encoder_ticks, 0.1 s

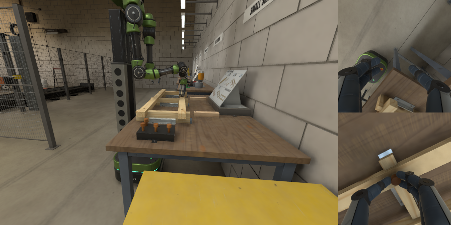R joints -14 -4 107 29 -84 126, 440 -85 97, -4 -9 -100, -34 -94 10, 12, tips 0 -15 144, 12 12 146, -12 16 146. L joints 102 -1 112 38 -95 117, 68 613 147, 0 0 -100, 87 50 0, 60, tips 0 39 146, 12 -38 146, -12 -38 147. Torso joints 719. Base. Camera 440 -1326 306, -9 95 -29, 99 10 1
1887,2008,3263,2374,1097,3481,12,0,-15,144,12,12,146,-12,16,146,3205,2034,3321,2478,971,3378,60,0,39,146,12,-38,146,-12,-38,147,719,0,0,2048

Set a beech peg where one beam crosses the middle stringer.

1887,2007,3269,2373,1091,3484,17,0,-18,144,12,15,146,-12,19,146,3206,2035,3321,2478,970,3378,61,0,39,146,12,-39,146,-12,-39,147,719,0,0,2048
